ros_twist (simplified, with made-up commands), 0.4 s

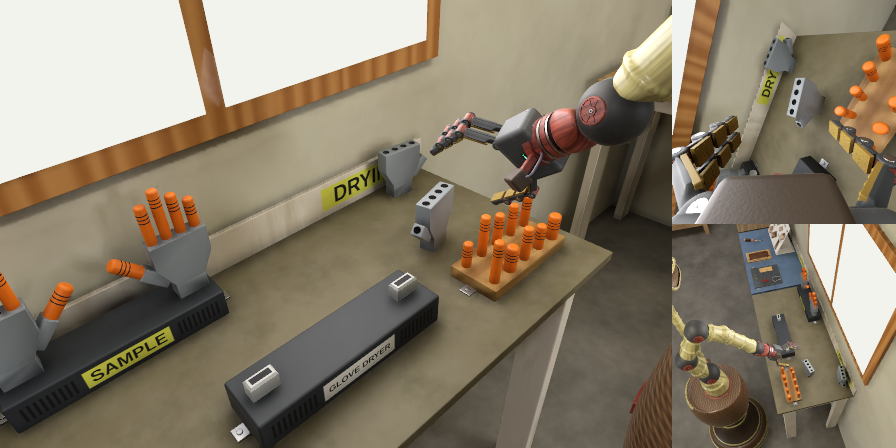R 556 -5 226, 77 -11 -63, -62 -37 -70, 132. Base. Camera 162 642 651, 62 -53 -57, -69 -72 -8

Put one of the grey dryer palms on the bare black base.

twist: {linear: {x: 0.051, y: -0.040, z: -0.041}, angular: {x: -0.63, y: 0.42, z: 0.79}}
gripper: {position: 0.132}
cmd_vel: {linear: {x: 0.000, y: 0.000}, angular: {z: 0.000}}
